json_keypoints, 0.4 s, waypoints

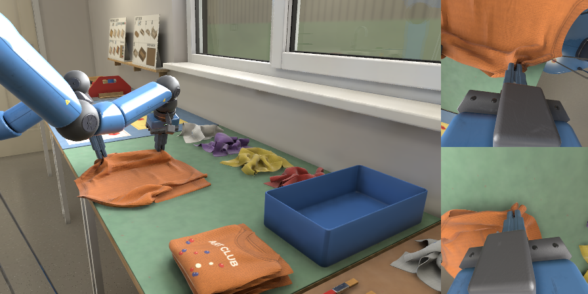R 573 92 836, -1 36 -93, 100 0 -1, 4. L 381 95 844, 17 -19 -97, -98 -2 -17, 5. Base. Camera 140 -965 1209, 51 80 -32, 84 -54 0
{"right": {"points": [574.0, 48.3, 947.3, 561.1, 92.0, 835.7, 584.9, 92.0, 835.5]}, "left": {"points": [359.9, 118.0, 960.0, 368.8, 95.1, 841.9, 393.0, 95.5, 846.2]}, "base": [0.0, 0.0, 0.000]}

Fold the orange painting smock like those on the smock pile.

{"right": {"points": [573.8, 13.4, 942.8, 562.4, 72.5, 838.5, 583.0, 72.5, 838.2]}, "left": {"points": [349.7, 78.1, 963.5, 367.8, 73.4, 844.4, 390.3, 73.6, 850.0]}, "base": [0.2, -0.1, 0.000]}
